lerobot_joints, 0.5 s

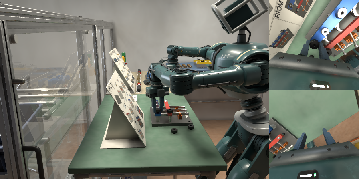R joints 100 96 -90 128 -86 98 57, 301 -400 135, 0 -1 -100, -42 -91 1, 56. L joints 86 14 -88 94 87 -92 -165, 426 -4 82, -1 1 -100, -91 -42 0, 31. Torso joints 377. Base. Camera 505 1224 493, 3 -97 -24, -100 -2 -4
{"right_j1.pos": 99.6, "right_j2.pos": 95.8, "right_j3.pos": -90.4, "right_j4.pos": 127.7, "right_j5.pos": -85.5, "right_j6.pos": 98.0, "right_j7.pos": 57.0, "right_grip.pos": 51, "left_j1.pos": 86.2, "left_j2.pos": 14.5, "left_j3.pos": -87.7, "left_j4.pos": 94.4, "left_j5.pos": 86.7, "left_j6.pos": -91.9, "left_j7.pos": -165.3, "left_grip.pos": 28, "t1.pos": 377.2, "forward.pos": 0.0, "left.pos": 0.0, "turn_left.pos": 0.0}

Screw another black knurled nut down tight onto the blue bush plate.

{"right_j1.pos": 99.6, "right_j2.pos": 95.8, "right_j3.pos": -90.4, "right_j4.pos": 127.7, "right_j5.pos": -85.5, "right_j6.pos": 98.0, "right_j7.pos": 57.0, "right_grip.pos": 51, "left_j1.pos": 86.2, "left_j2.pos": 14.5, "left_j3.pos": -87.6, "left_j4.pos": 94.4, "left_j5.pos": 86.8, "left_j6.pos": -92.1, "left_j7.pos": -162.1, "left_grip.pos": 41, "t1.pos": 377.2, "forward.pos": 0.0, "left.pos": -0.1, "turn_left.pos": 0.0}
